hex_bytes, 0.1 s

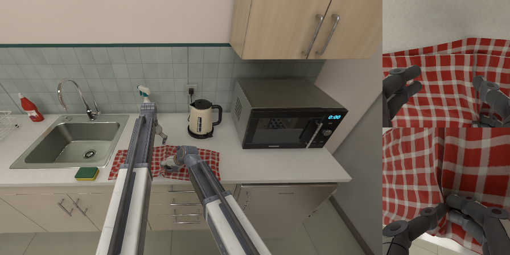R -128 737 560, -48 82 31, 88 48 9, 0, tips 0 -8 143, 12 8 145, -12 9 145. L -200 669 687, -2 99 14, 100 3 -7, 67, tips 0 44 146, 12 -41 146, -12 -41 147. Camera 763, 0 63 77, 100 0 0

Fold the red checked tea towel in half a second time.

80080080081380E803FFF8008008008008008008008008008148C180880A7E77C371C800800800800800800800800800
